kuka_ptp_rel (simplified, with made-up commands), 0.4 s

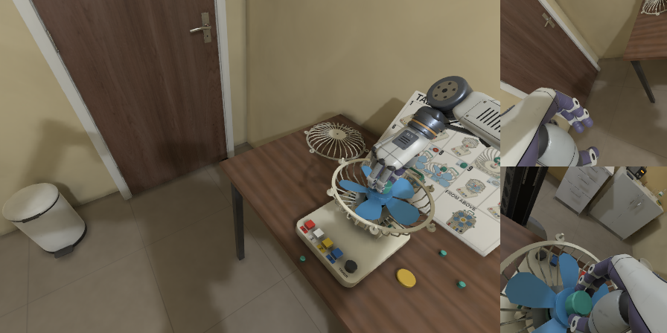R joints 85 37 -86 58 122 -97 -102, 586 -238 193, 0 -1 -100, -58 82 0, 26, tips 15 25 124, 24 67 125, 6 66 125, -10 41 57, -22 40 52. L joints 90 119 -46 127 110 -87 15, 280 450 425, 0 -1 -100, -100 1 0, 26, tips 15 -26 124, 24 -67 126, 6 -67 125, -10 -40 66, -22 -39 59. Torso joints 682. Base. Head 10 44. Camera 131 15 638, 71 13 -69, 17 -98 0

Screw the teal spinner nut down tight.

R: PTP_REL {A1 0.13, A2 14.44, A3 -2.30, A4 23.11, A5 -8.90, A6 31.02, A7 46.11}
R: GRIP(11.3)
R: SET_thumb({thumb_x 0.0, thumb_y 4.2, thumb_z -2.3})
R: SET_index({index_x -0.7, index_y -1.4, index_z -1.0})
R: SET_middle({middle_x 0.5, middle_y -1.0, middle_z -0.8})
R: SET_ring({ring_x -0.8, ring_y 1.5, ring_z -1.6})
R: SET_little({little_x -0.4, little_y 1.0, little_z -1.0})
L: PTP_REL {A1 0.00, A2 0.03, A3 -0.21, A4 0.00, A5 -0.09, A6 0.14, A7 -0.07}
L: GRIP(27.0)
